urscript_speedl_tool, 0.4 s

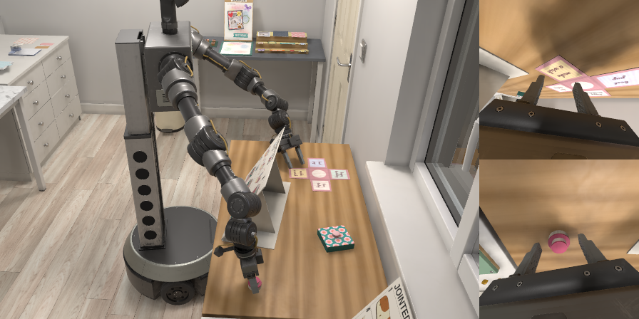R 46 1087 1024, 19 98 3, -11 0 99, 72. L 250 1075 1690, 36 75 -56, 85 0 53, 56. Camera 1855, 0 53 85, 100 0 0

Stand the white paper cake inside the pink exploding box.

speedl(in_tool([0.000, -0.001, 0.016, 0.01, 0.01, -0.03]), a=5) # right
rq_move(88) # right
speedl(in_tool([-0.004, 0.001, 0.057, 0.00, 0.00, 0.00]), a=5) # left
rq_move(125) # left
